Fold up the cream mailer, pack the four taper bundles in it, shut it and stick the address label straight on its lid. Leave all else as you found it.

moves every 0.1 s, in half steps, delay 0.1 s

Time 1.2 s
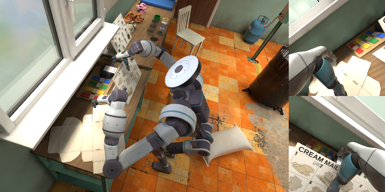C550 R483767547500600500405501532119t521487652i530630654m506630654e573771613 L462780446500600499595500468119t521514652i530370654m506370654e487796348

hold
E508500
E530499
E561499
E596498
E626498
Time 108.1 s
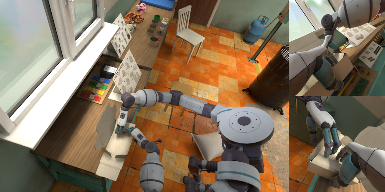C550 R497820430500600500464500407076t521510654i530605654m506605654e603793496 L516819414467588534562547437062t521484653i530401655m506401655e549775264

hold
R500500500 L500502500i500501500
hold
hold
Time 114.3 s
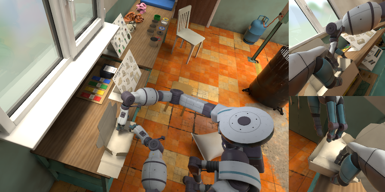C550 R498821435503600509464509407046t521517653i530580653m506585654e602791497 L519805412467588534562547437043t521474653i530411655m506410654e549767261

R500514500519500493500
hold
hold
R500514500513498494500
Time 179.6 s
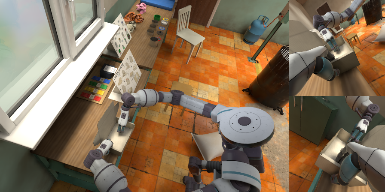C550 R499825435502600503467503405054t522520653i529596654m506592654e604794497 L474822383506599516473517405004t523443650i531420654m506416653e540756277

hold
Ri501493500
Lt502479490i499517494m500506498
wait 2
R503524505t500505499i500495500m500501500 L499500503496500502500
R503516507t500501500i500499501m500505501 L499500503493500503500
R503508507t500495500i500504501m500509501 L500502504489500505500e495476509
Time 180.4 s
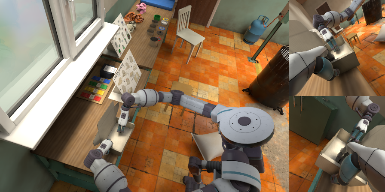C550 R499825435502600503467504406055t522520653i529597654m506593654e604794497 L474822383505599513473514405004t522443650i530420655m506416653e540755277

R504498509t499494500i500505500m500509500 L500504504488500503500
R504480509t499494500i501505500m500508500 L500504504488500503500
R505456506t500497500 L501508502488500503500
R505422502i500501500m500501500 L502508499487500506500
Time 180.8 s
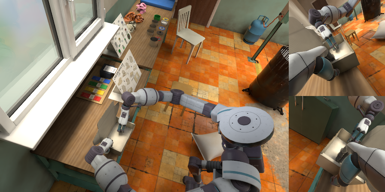C550 R500821437502600506468506406069t521514653i530603654m506603654e604791498 L474822383502600505472506404004t522443650i530420654m506417653e539751280

R508406498m500499500 L502510499487500506500
R509392496
R510398489500502500500e486452509
R507430472495514507500
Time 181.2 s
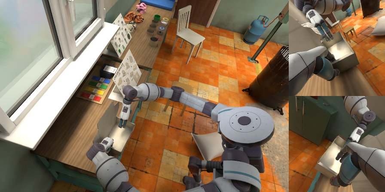C550 R502800436502600506467507406069t522514653i530603654m506603654e601783500 L474822383500600501472501404004t522443650i530420654m506416652e539749281

R504474454490526511500
R503502445485532514500
R502504444484534517500
R502504444484534519500
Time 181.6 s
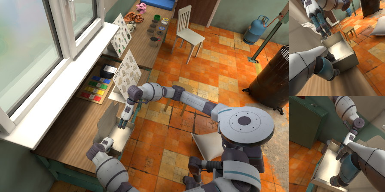C550 R503797426494600498449495414069t522514653i530603654m506603654e606787502 L474822383500600501472501404004t522443650i529420654m506416652e539749281

R503504441484534519500
R503506441484534519500 Lt503478490i500516495m500506498
R503506441485536516500
R503504441485536516500
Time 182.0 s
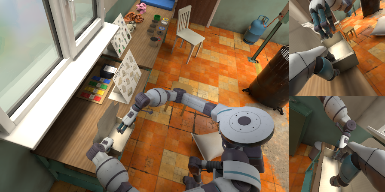C550 R503797413481598491431480431069t522514653i530603654m506603654e610795502 L474822383500600501472501404004t522443650i530420654m506417652e539749281

R502504439484534519500
R502506439485534520500
R502506439486534518500
R502504439486534518500
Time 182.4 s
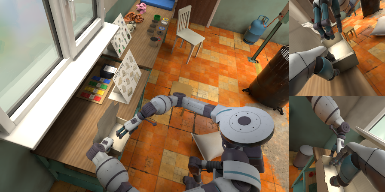C550 R503797401467594487419465452069t522514653i530603654m506603654e612805496 L474822383500600501472501404004t522442650i530420654m506416652e539749281

R502504439486534518500
R504506438486534518500
R499510438488532517500e490564427
R488532442493522512500e490552434
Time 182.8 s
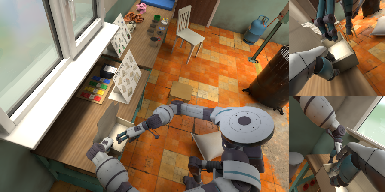C550 R504797389454588487416452476069t522514653i530603654m506603654e611819483 L474822383500600501472501404004t522442650i530420654m506416652e539749281

R475556448
R472562465
R478552482
R487530495
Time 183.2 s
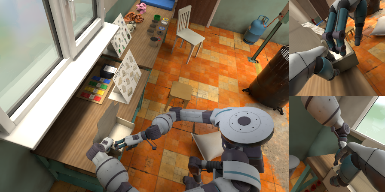C550 R499807381451587488416450480069t522514653i530603654m506603654e611825475 L474822383500600501472501404004t522442650i530420654m506416652e539749281

hold
hold
hold
R501508502 Lt502485493i500512497m500505498
R501516502 Lt501489495i500509498m500504498
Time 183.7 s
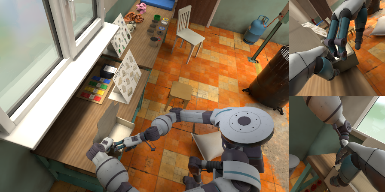C550 R498809381451586488416450480069t522514653i530603654m506603654e611826475 L474822383500600501472501404004t522442650i530420654m506416652e539749281

R501520502 Lt501492497i500507499m500503499
R498516501 Lt501494498i500506499
R498512501 Lt500495498i500506499m500502500
R498514501 Li500505499
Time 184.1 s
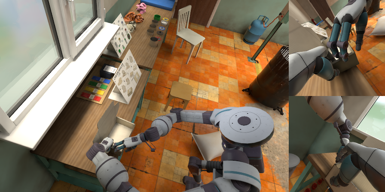C550 R499812381451586488416449480069t522514653i530603654m506603654e613828475 L474822383500600501472500404006t522443651i530419655m505416652e539749281

R498516501 Lm500501500
R498518501 Lt501495499i500504499
R497520499m500498501 Lt501496499
R496524500
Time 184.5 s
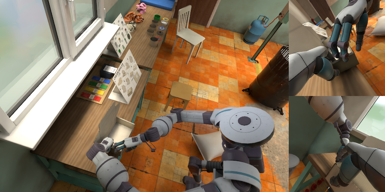C550 R499812381450585488417448480070t522514653i530603654m506605654e614828475 L474822383499600500472500404006t521444651i530419655m505415653e539749281

R496526500m500496501
R495528503
R494530501m500495501e500496504
R494532501500500491500m500494501e497496504 Lt501497499
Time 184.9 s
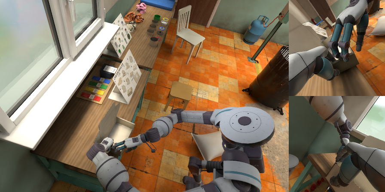C550 R499813381448585488418447480071t522514653i530603654m506606654e615829475 L474822383499600500472500404006t521444651i530419655m505415653e539749281

R494534501m500492502
R493536503m500491502
Rm500489502
Rm500488501
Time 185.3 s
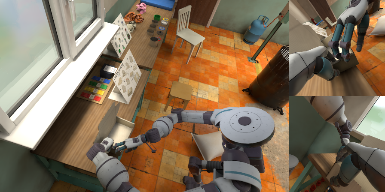C550 R500813381447584488419446480072t522514653i530603654m506608654e616829475 L474822383499600500473500404007t521444651i530419655m505415653e539749281

R490534503m500486501
Rm500486501
Rm500485501
R490536503m500484500
R491538504m500483500
